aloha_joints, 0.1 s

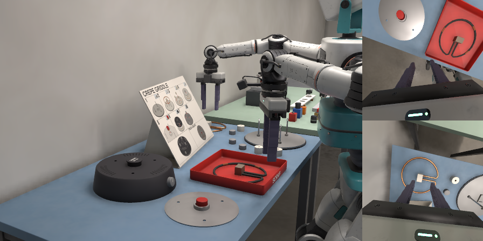R joints 100 39 -112 51 -74 83 -69, 594 -395 102, -1 1 -100, -98 21 1, 53. L joints 94 85 -85 138 97 -96 67, 292 322 138, 0 0 -100, 24 -97 0, 52. Torso joints 333. Base. Camera 267 1398 502, 25 -94 -25, -97 -25 0
[1.649, 1.486, -1.482, 2.405, 1.697, -1.677, 1.171, 0.41, 1.743, 0.688, -1.954, 0.886, -1.283, 1.456, -1.210, 0.41, 0.333, 0.000, 0.000, 0.000]

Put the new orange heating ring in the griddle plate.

[1.649, 1.487, -1.482, 2.404, 1.697, -1.677, 1.169, 0.41, 1.652, 0.623, -1.948, 0.744, -1.281, 1.404, -1.231, 0.41, 0.333, 0.000, 0.000, 0.000]
